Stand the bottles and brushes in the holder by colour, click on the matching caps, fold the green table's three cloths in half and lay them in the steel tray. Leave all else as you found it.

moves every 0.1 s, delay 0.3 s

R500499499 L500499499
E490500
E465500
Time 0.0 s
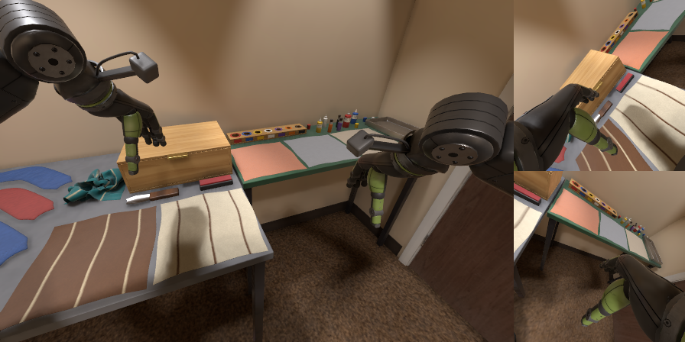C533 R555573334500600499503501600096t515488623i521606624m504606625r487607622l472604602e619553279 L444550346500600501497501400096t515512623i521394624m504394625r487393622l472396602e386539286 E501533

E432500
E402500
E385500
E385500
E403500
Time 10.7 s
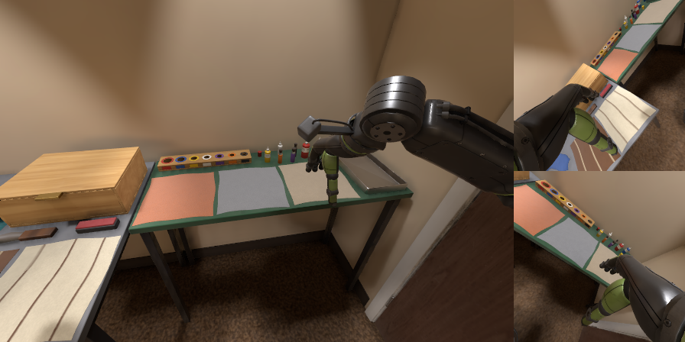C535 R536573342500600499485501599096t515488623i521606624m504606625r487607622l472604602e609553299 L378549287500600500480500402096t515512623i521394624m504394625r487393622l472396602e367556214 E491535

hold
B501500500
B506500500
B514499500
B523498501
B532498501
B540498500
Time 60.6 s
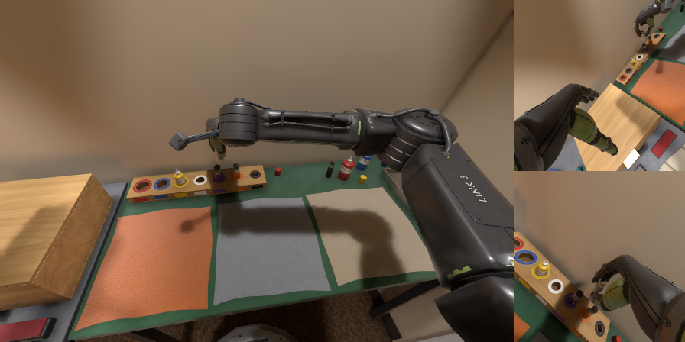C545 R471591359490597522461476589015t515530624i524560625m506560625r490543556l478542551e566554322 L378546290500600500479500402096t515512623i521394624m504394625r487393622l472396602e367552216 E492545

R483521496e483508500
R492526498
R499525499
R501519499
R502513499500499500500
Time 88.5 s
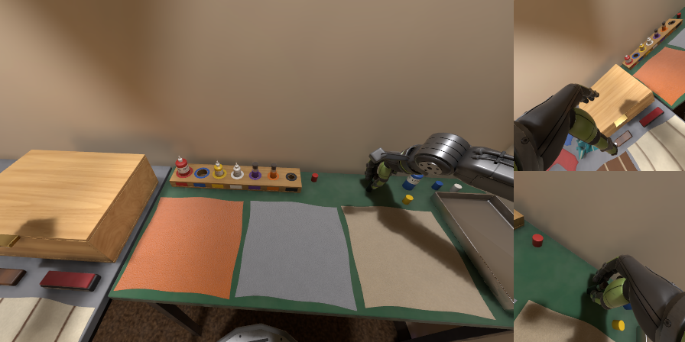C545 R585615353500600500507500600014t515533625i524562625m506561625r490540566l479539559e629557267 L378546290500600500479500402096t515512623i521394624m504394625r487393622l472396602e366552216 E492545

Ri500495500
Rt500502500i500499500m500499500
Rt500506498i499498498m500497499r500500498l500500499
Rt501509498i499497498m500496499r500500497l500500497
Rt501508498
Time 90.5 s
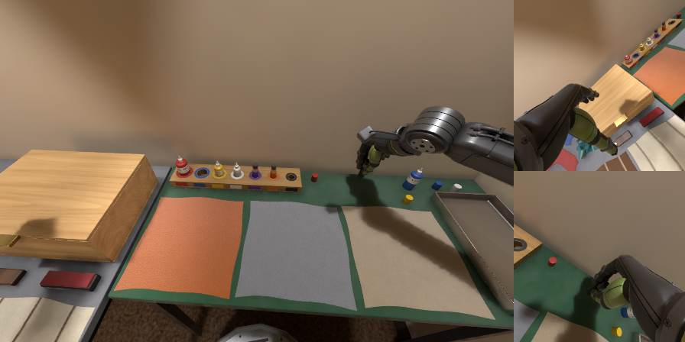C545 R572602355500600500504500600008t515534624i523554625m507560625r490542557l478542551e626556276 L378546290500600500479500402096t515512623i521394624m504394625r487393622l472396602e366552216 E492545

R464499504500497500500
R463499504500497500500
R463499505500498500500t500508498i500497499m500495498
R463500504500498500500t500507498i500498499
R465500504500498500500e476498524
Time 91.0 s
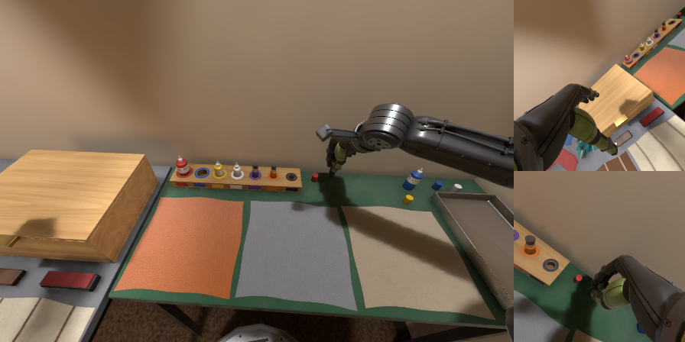C545 R551602357500600500499500600008t515534624i523554625m506560625r490543556l478542551e617556291 L378546290500600500479500402096t515512623i521394624m504394625r487393622l472396602e366552216 E492545

R469503504501498500500e478497520
R475507503501498500500e482502515
R483509501
R491507500500499501500
R497504500
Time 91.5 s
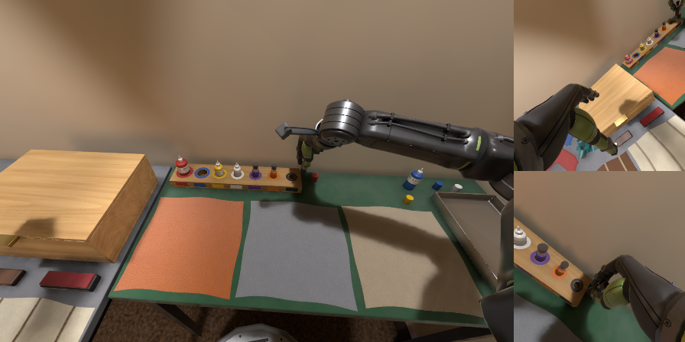C545 R531603360500600500495500600008t515534624i524554625m506560625r490543556l478542551e604556305 L378546290500600500479500402096t515512623i521394624m504394625r487393622l472396602e367552216 E492545

hold
hold
hold
hold
hold
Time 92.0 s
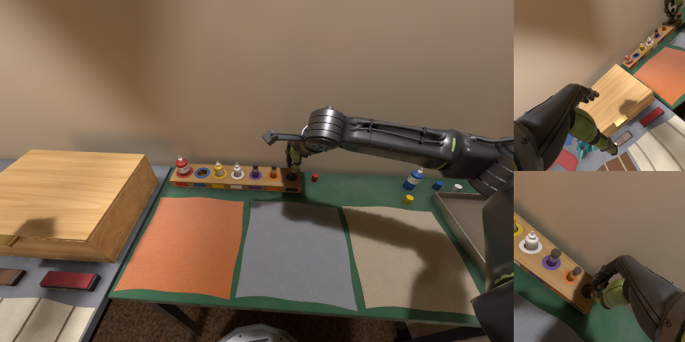C545 R526606360500600500493500600008t515534624i524554625m506560625r490543556l478542551e601557308 L378546290500600500479500402096t515512623i521394624m504394625r487393622l472396602e367552216 E492545

R502499499
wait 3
R499499499
R498500499
hold
R501501500
hold
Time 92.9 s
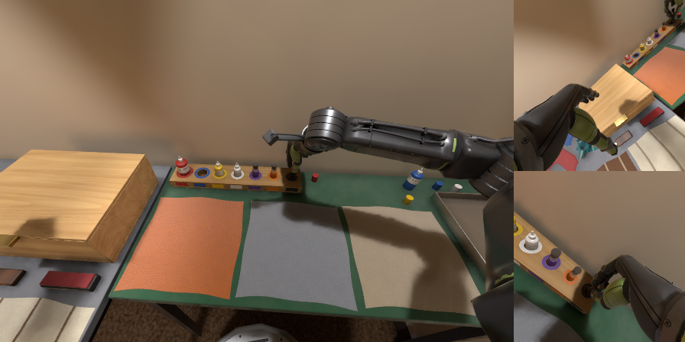C545 R526606360500600500493500600008t515534624i524554625m506560625r490543556l478542551e601557308 L378546290500600500479500402096t515512623i521394624m504394625r487393622l472396602e367552216 E492545

R501500499
Rt499507498i499499500
hold
hold
R501499500
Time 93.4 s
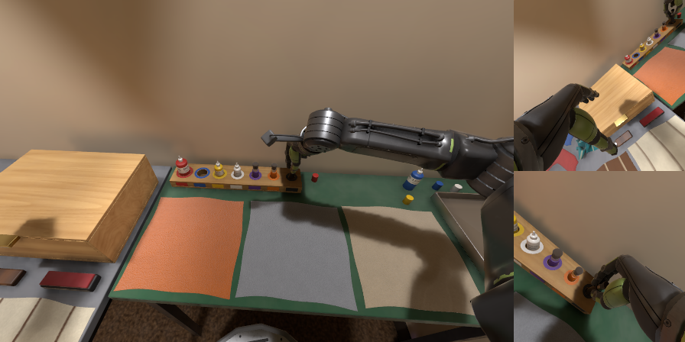C545 R525607360500600500493500600008t515534624i524554625m506560625r490543556l478542551e600558308 L378546290500600500479500402096t515512623i521394624m504394625r487393622l472396602e367552216 E492545

R501500501
R500501501
R501503500
R501505499
R501506499
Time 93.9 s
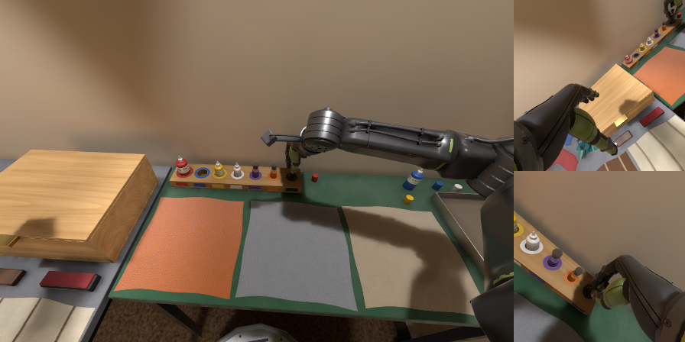C545 R525607360500600500493500600008t515534624i523555625m506560625r490543556l478542551e600558308 L378546290500600500479500402096t515512623i521394624m504394625r487393622l472396602e367552216 E492545

R501506499500500500500
R501507500
R501506500
R501504499
R501502499
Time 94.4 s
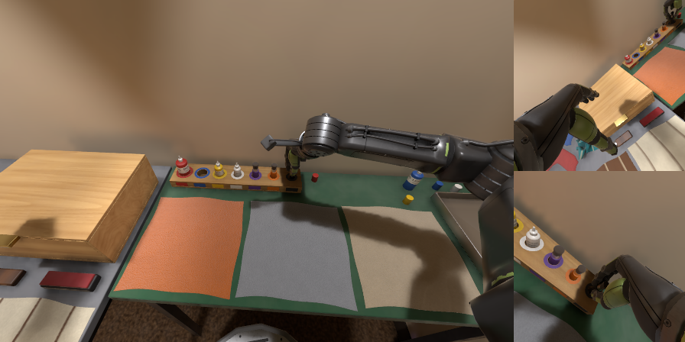C545 R525610360500600500493500600008t515534624i523555625m506560625r490543556l478542551e600559308 L378546290500600500479500402096t515512623i521394624m504394625r487393622l472396602e367552216 E492545

hold
hold
hold
Rt499503499i500499500m500497499
Rt499500500i500499500m500499500
Rt500498500i500502500m500502500
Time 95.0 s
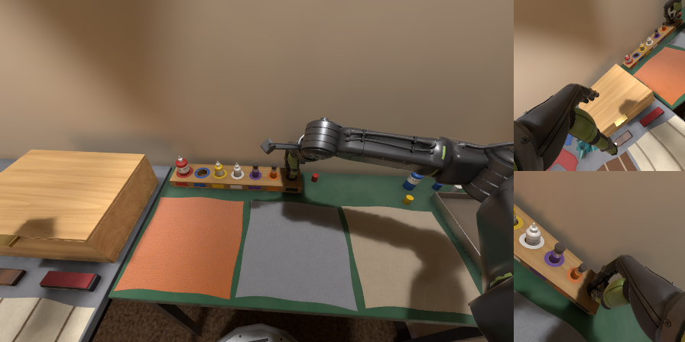C545 R525612360500600500493500600008t515534624i523555625m506560625r490543556l478542551e600560308 L378546290500600500479500402096t515512623i521394624m504394625r487393622l472396602e367552216 E492545

Rt500496500i500505500m500504500
Rt501490500i501514500m500511500r500499502l500499501
Rt501489500i500516500m500511500r501497503l500500503
Rt501493500i500511500m500506500r500498506l500499503
Rr500499504l501497504
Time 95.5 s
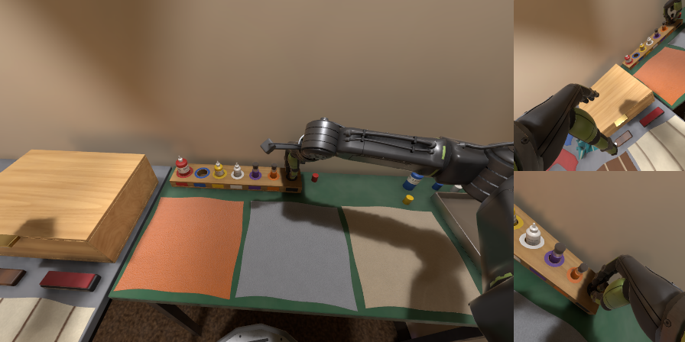C545 R525612360500600500493500600014t514531624i523558625m506563625r490543556l478542551e600560308 L378546290500600500479500402096t515512623i521394624m504394625r487393622l472396602e367552216 E492545

Rm501499500r500500503l501498505
Rr500500502
Rr500500502
Rr500500502l500500502
Rr500500502
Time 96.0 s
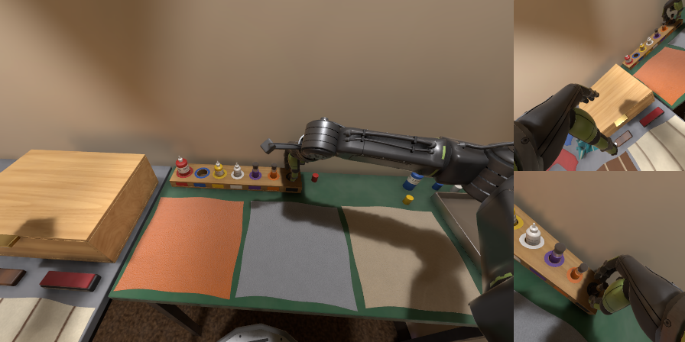C545 R525612360500600500493500600034t515522624i524571625m506571625r490540562l479539557e600560308 L378546290500600500479500402096t515512623i521394624m504394625r487393622l472396602e367552216 E492545

Rr500500502
Rr500500502
R501495500t500496500i500505500m500505500
R501486499
R501476499t500496500
R501468499
R508469497
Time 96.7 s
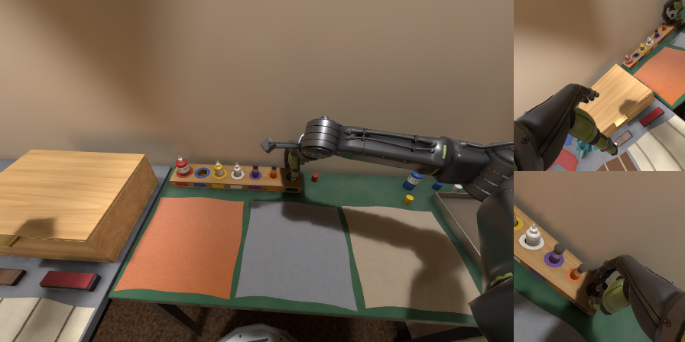C545 R525611360500600500493500600038t515521624i524573625m507574625r490540566l478539560e600560308 L378546290500600500479500402096t515512623i521394624m504394625r487393622l472396602e367552216 E492545

R520477492501501500500e514488488
R531487491501502500500e523492481
R536494494501503500500e525497478
R537498497501503500500
R537500498502503500500
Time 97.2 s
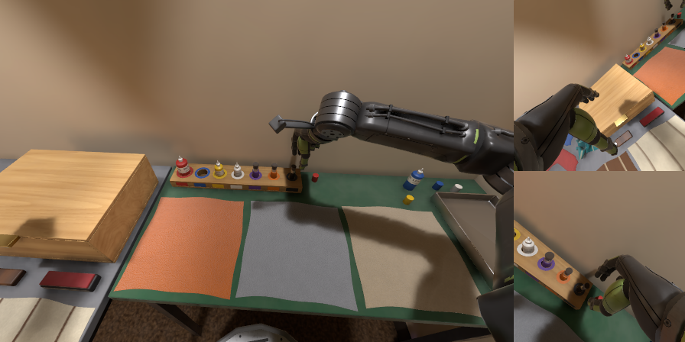C545 R531596358500600501494499600043t515518624i524576625m507576625r490540566l478539560e603554306 L378546290500600500479500402096t515512623i521394624m504394625r487393622l472396602e367552216 E492545

R537500498502502500500
R537500498501502500500
R537500498501503500500
R537499498502503500500
R537499498502503500500
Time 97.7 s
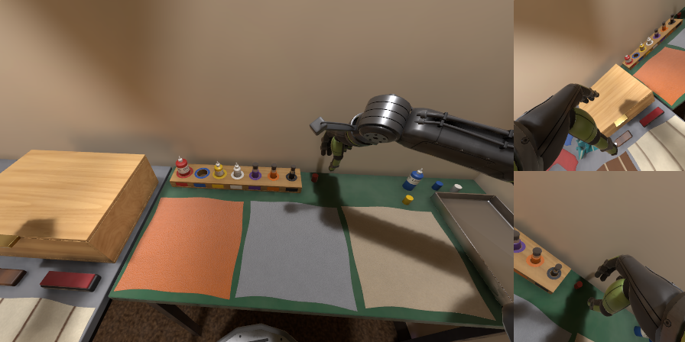C545 R551596357500600504499496600043t515518624i524576625m507576625r490540566l478539560e617554292 L378546290500600500479500402096t515512623i521394624m504394625r487393622l472396602e367552216 E492545

R537500498501503500500
R538500498501503500500
R538499498502502500500
R537500498502502500500
R537500498502503500500
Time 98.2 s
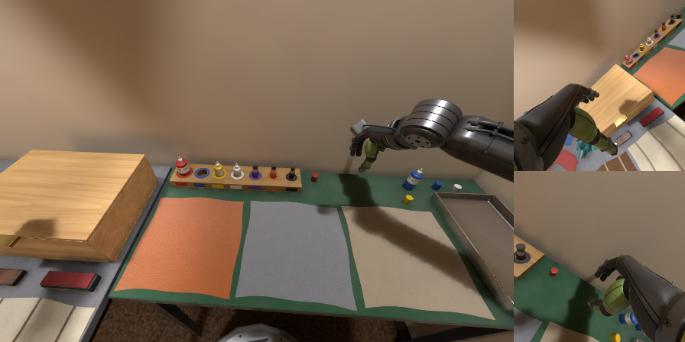C545 R571596356501600507505493600043t515518624i524576625m507576625r490540566l478539560e626555277 L378546290500600500479500402096t515512623i521394624m504394625r487393622l472396602e366552216 E492545

R537500499502503500500
R537499499501503500500
R537499498501503500500
R537500498502503500500
R536501499502502500500
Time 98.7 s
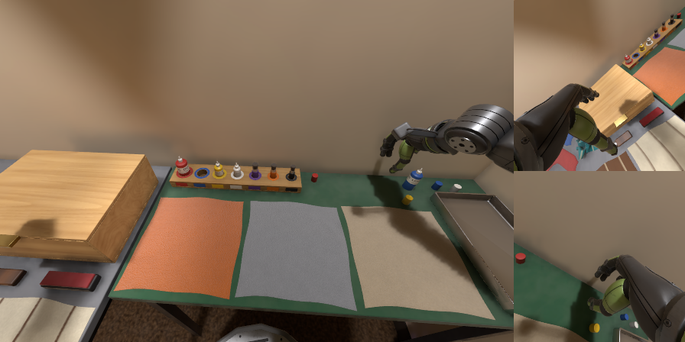C545 R592596356501599510510490599043t515518624i524576625m507576625r490540566l478539560e631555263 L378546290500600500479500402096t515512623i521394624m504394625r487393622l472396602e366552216 E492545

R535504501502502500500
R530511503501502500500
R522520505501502499500
R513525504
R505527502
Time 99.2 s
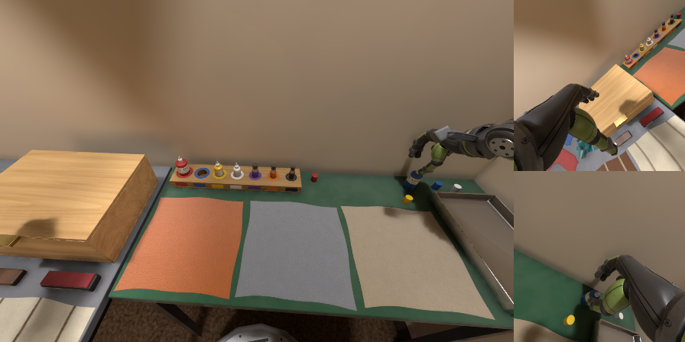C545 R612598356502599513514487598043t515518624i524576625m507576625r490540566l478539560e632554253 L378546290500600500479500402096t515512623i521394624m504394625r487393622l472396602e366552216 E492545

R500524501
R499517500
R499510500
R500504500
hold
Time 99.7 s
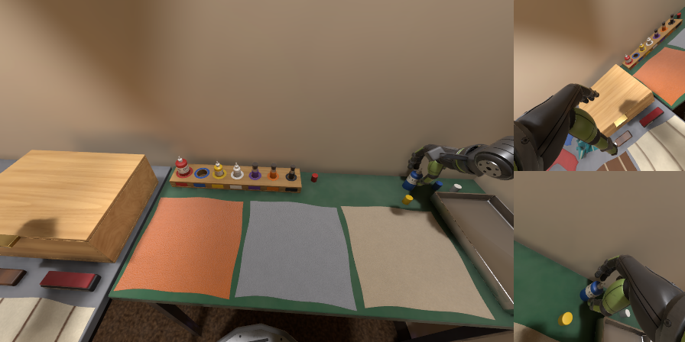C545 R617611357503599514515486598043t515518624i524576625m507576625r490540566l478539560e632554253 L378546290500600500479500402096t515512623i521394624m504394625r487393622l472396602e366552216 E492545

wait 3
R499499501
hold
R499499501
hold
hold
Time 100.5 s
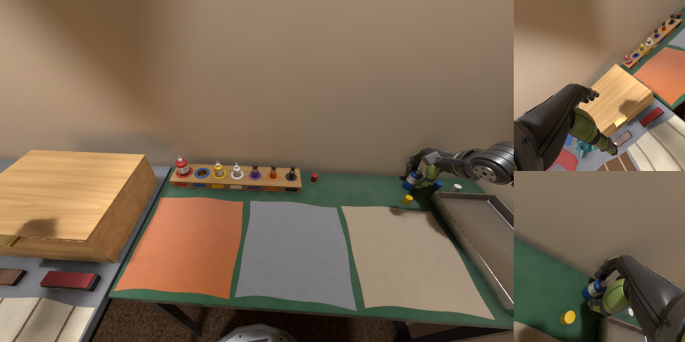C545 R617613357503599514515486598043t515518624i524576625m507576625r490540566l478539560e632554253 L378546290500600500479500402096t515512623i521394624m504394625r487393622l472396602e366552216 E492545

R501500501
R502500500
hold
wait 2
Rt500506500i500495500m500495500
hold
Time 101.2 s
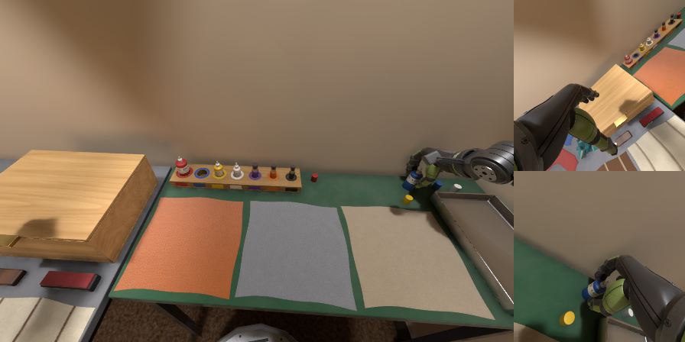C545 R617613357503599514515486598043t515518624i524576625m507576625r490540566l478539560e632554254 L378546290500600500479500402096t515512623i521394624m504394625r487393622l472396602e366552216 E492545

Ri500495500m500495500
Rt500504500i500495500m500495500
Rt500504500i500495500m500495500
Ri500495500m500495500
Rt500504500i500495500m500494500
Rt500499500i500495500m500500499
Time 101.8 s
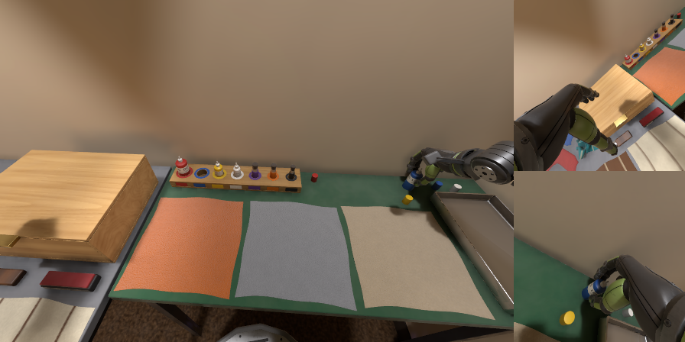C545 R617613357503599514515486598029t515524624i524569625m507569626r490540566l478539560e632554254 L378546290500600500479500402096t515512623i521394624m504394625r487393622l472396602e366552216 E492545

Ri500497500
Rt500507498m500496498r500500499l500500499
Rt501513497i499497498m499493498r500500497l501500497
Rt501510498i499498499m499495499
Rt501510498i499497499m500495499r500500497l501501497
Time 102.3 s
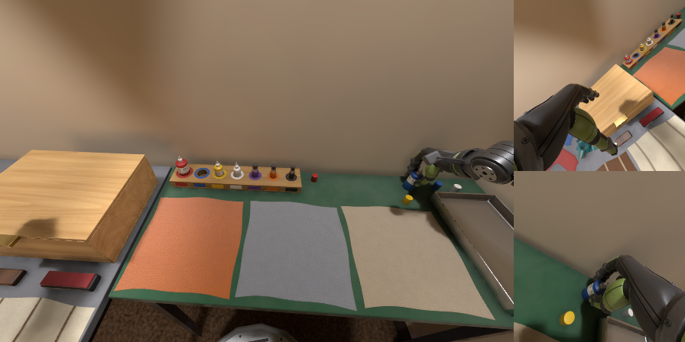C545 R617613357503599514515486598026t515524625i524564626m507567625r490540566l478539560e632554254 L378546290500600500479500402096t515512623i521394624m504394625r487393622l472396602e366552216 E492545

Rt501510498i499496499m500494499r500500497l501501497
Rr500500497
Rt500511498i500495499r500500497l500500498
Rm500494498r500500497l500500498
R500494500l500500498
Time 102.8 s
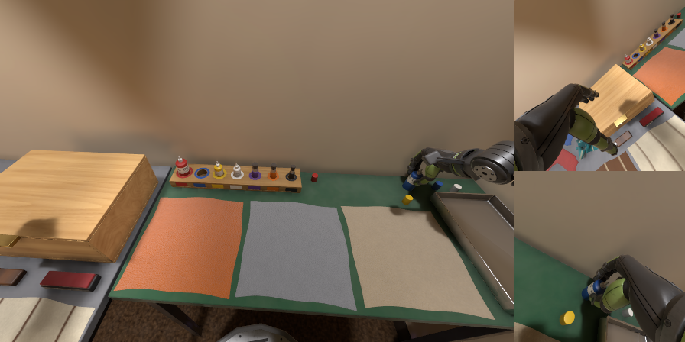C545 R617613357503599514515486598023t516527624i523564625m506566625r490540562l479540555e632554254 L378546290500600500479500402096t515512623i521394624m504394625r487393622l472396602e366552216 E492545

R500485498t500512497m500493497r500501498l500501498
R495478495
R486476490i499495498r500501499l500501499
R478477487500498500500r499501499l500501499
R471482485500497500500t500513496
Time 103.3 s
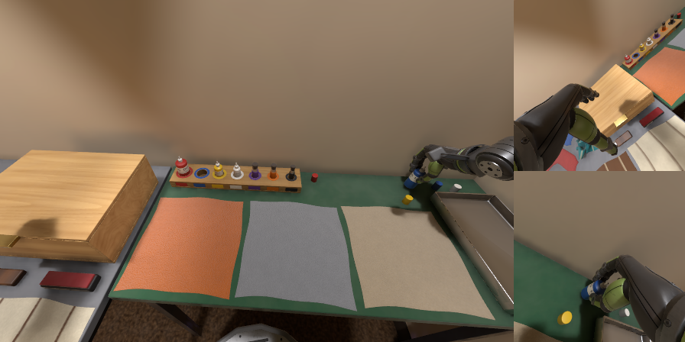C545 R617609356503599514516486598023t515527625i524564625m506566625r490540558l479540552e632554253 L378546290500600500479500402096t515512623i521394624m504394625r487393622l472396602e366552216 E492545

R465488487500497500500t501515496m500492497r500501499
R462493492499497501500r500501499
R460497496499497501500r500502499
R460499498500497500500
R460499499500496500500
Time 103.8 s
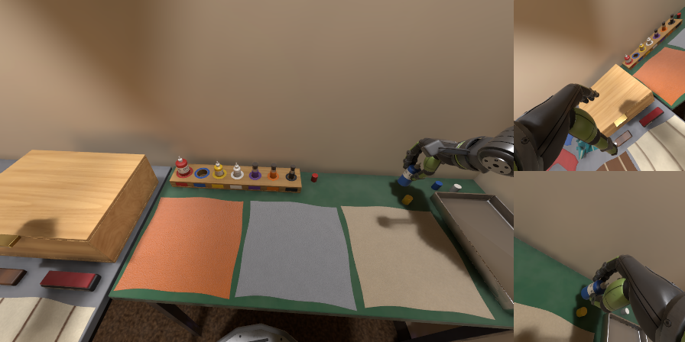C545 R602599349502599514512486598022t515527624i524563625m507566625r490542557l478542551e633553249 L378546290500600500479500402096t515512623i521394624m504394625r487393622l472396602e366552216 E492545

R460499499499496500500
R459499498499496500500
R459499498500496500500
R460499498500497500500
R460499498500497500500
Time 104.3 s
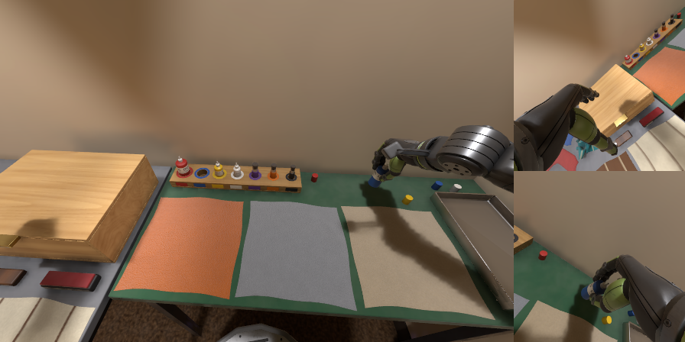C545 R579599348501599514505486599022t516527624i524563625m507566625r490543556l478542551e631554259 L378546290500600500479500402096t515512623i521394624m504394625r487393622l472396602e366552216 E492545

R461499499500496500500e487502533
R460499498500496500500
R460498498500496500500
R460499498500496500500
R460499498500497500500
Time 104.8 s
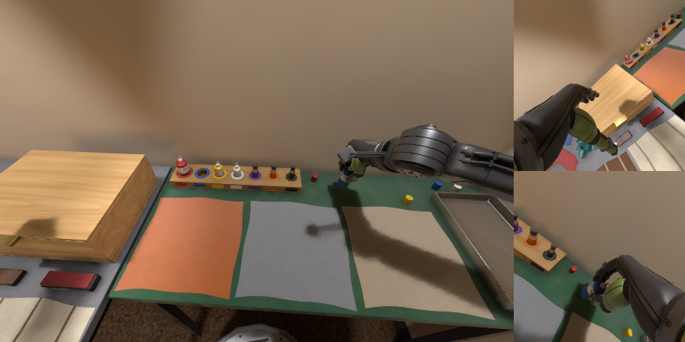C545 R557598347500599514499486599022t516527624i524563625m507566625r490543556l478542551e626557276 L378546290500600500479500402096t515512623i521394624m504394625r487393622l472396602e366553216 E492545

R460499498500497500500
R461499499500496500500e472501532
R461499501500496500500e469500531
R461499502500496500500e468500529
R461500502500495500500e467501526
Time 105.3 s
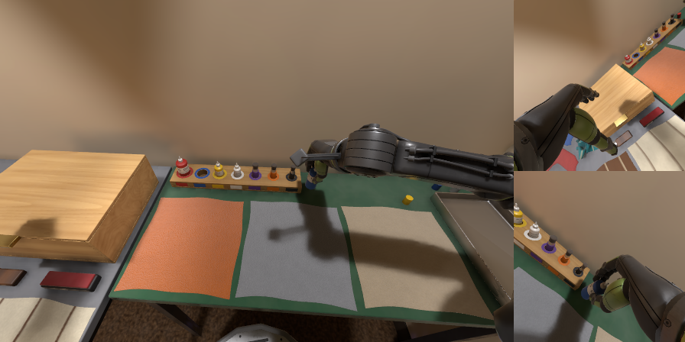C545 R534598345499599514492486599022t516527624i524563625m507566625r490543556l478542551e614560295 L378546290500600500479500402096t515512623i521394624m504394625r487393622l472396602e367552216 E492545

R461499502500496500500e467501524
R461499502500496501500e467501521
R461499502501495501500
R462499502501496500500
R462499502500496500500
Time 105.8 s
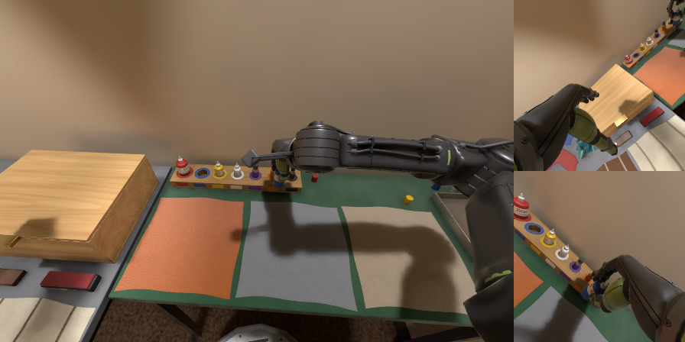C545 R512598346498599513484487598022t516527624i524563625m507566625r490543556l478542551e596560311 L378546290500600500479500402096t515512623i521394624m504394625r487393622l472396602e367552216 E492545

R461498502500496500500
R460498501500496500500e464498511
R460499501501495501500e464496509 Le500501501
R461499502501495501500
R462499503500496500500
